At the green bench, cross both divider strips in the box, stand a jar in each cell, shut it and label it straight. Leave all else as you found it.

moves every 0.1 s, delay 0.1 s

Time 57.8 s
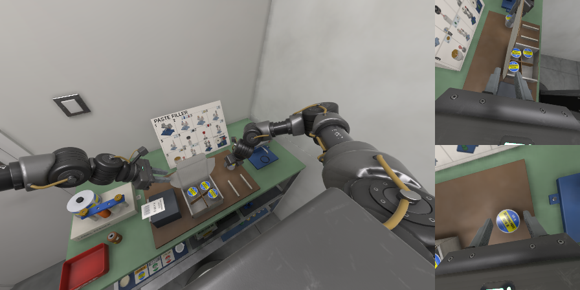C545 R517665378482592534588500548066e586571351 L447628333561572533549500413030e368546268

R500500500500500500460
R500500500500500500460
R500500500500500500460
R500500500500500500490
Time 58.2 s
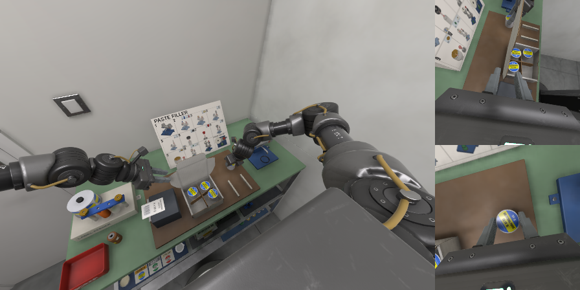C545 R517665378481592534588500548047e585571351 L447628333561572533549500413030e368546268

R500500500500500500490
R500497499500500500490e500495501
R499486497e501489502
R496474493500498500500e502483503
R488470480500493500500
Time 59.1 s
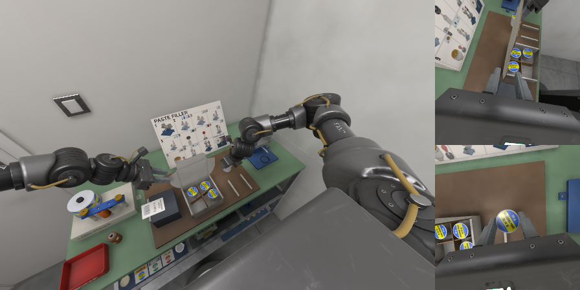C545 R509651364476592531578500562047e583564353 L447628333561572533549500413030e368546268

R468491455500487499500
R467493454500487500500e455498509
R467495455500487500500e451499507
R465497455500487500500e446501505
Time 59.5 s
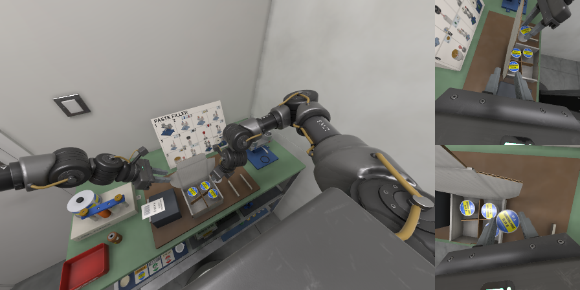C545 R494647342470592525564500577047e562563358 L447628333561572533549500413030e368546268

R465500456500487500500e445504502
R466502458499486500500e447504496
R468504460499486500500
R475506469500489501500
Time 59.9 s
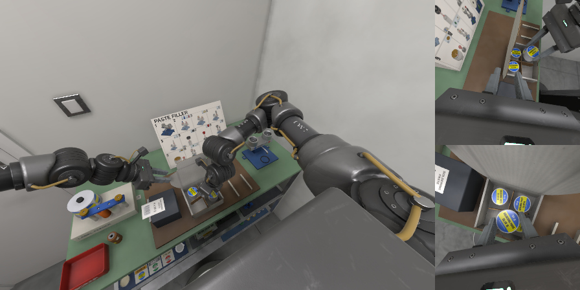C545 R481648327467592519550500587047e545564358 L447628333561572533549500413030e369547268

R483508478500492501500
R492506489
R497502496500498500500
hold
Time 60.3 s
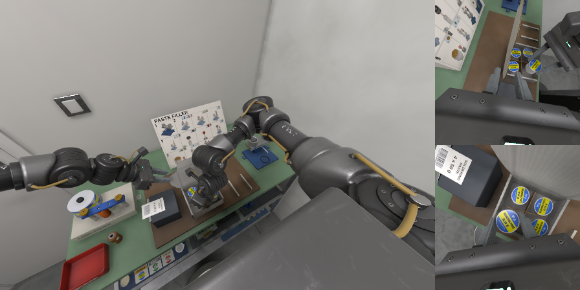C545 R475650319465592516541500591047e535568356 L447628333561572533549500413030e369547268

hold
hold
R501508501
R501517501
R501522502
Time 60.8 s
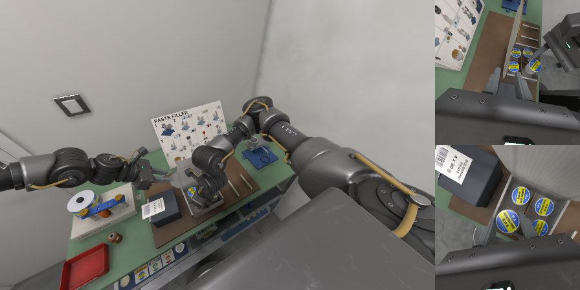C545 R475651319465592516541500591047e535569356 L447628333561572534549500413030e369546268

R501522502
R501520500
R501517499
R500513500
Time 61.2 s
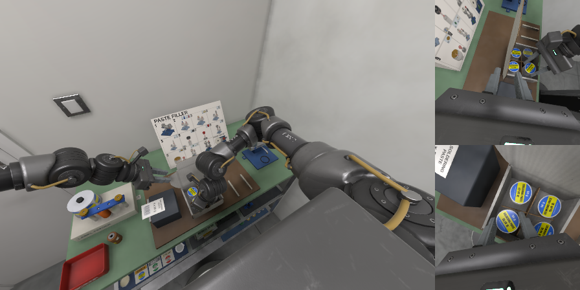C545 R475660320465592516541500591047e539578354 L447628333561572533549500413030e368546268

R500509500500500500510
R500504500500500500503
R500499500
R500485500
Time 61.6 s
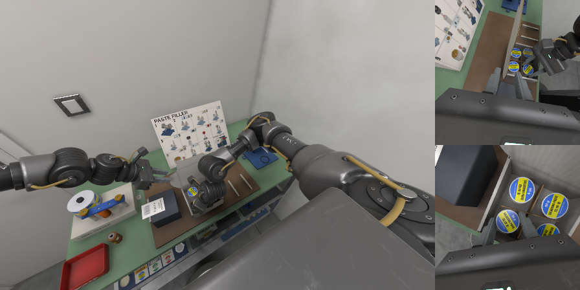C545 R475664320465592516541500591050e540581353 L447628333561572533549500413030e368546268

R502472501 L500500501
R513467511500495500500
R526470522500490499500 L501500500
R536475531500486499500e567473508
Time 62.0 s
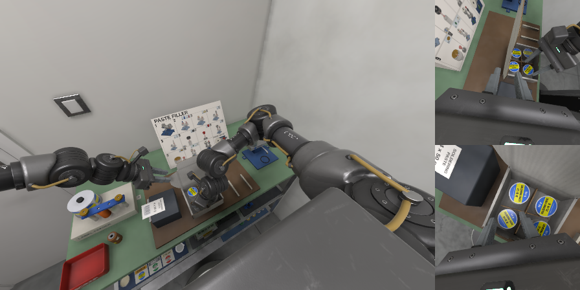C545 R477655322464592515538500592050e542574356 L447628333561572533549500413030e369547269

R539478535499485499496
R536479537499485500500
R531479539499485500492
R526480541500484500500 L498500499
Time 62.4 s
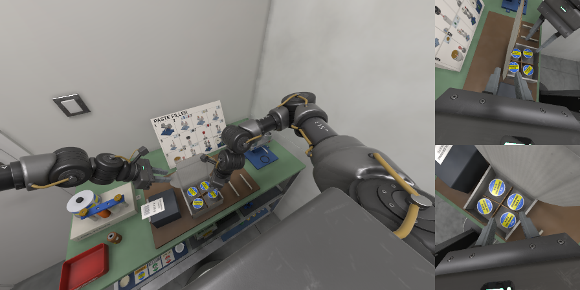C545 R491645335463593507519500598049e570564356 L447628333561572533549500413030e368546268

R521481545500483501497
R514482547499482502500
R506483549499481503497
R495484545499481503500e489486505
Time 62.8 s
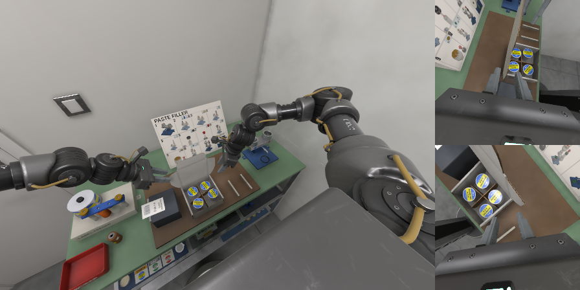C545 R501636356461592496492501600036e587556353 L447628333561572534549500413030e368546269

R487486539499481503497
R479487530500481504500
R476491518500482504500
R477497506500485504500
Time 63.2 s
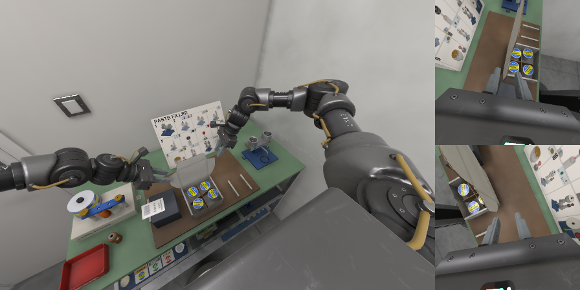C545 R497632370459590485468501595033e580553355 L447629333561572533549500413030e369547268

R482503498499488504500
R491504496499493502500
R497501498
hold
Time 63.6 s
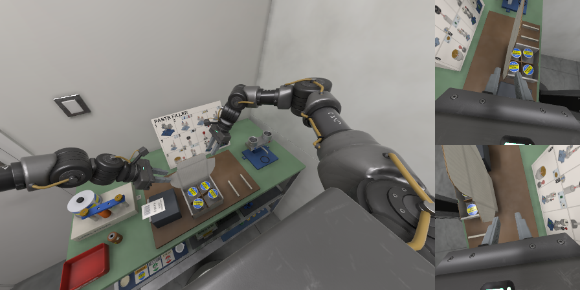C545 R490632371458588476452500588033e571553357 L447629333561572533549500413030e369547268

hold
hold
R513506498500502500505
R527512494501503500509
R535517481501505500500
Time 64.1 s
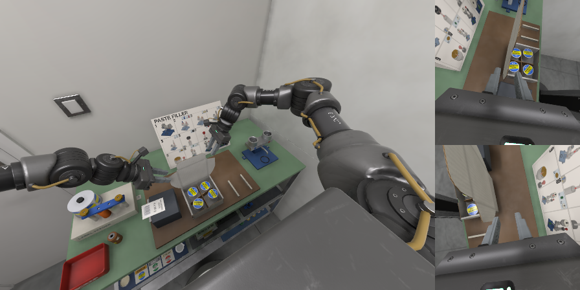C545 R493633370458588477453500588033e577555356 L447629333561572533549499413030e369547269

R533519467500505501508
R522521455500506501500
R509522450499506501504
R495523449499506501500e510517494
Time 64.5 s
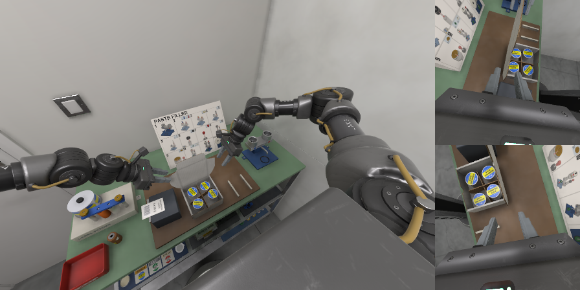C545 R503641356455587481460499592050e590561351 L447628333561572533549500413030e368547269

R484523452499507502504e499519498
R476522455499507503500e489523501
R474522460498507504500e484527501
R479521471498506503500e486523501
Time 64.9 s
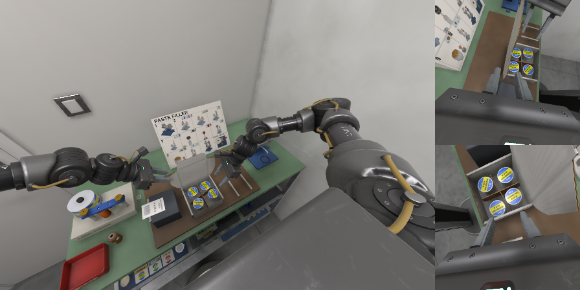C545 R498650339452586484468499595054e589567350 L447628333561572533549500413030e369547269

R485518482499504503500
R492511492500502502500
hold
hold
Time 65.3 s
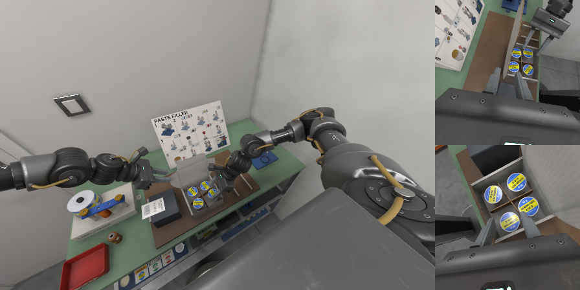C545 R491657330447584486474500597054e585575350 L447628333561572533549500413030e369547269

R500500500
hold
R500502500500502500500
R500505501500505500500
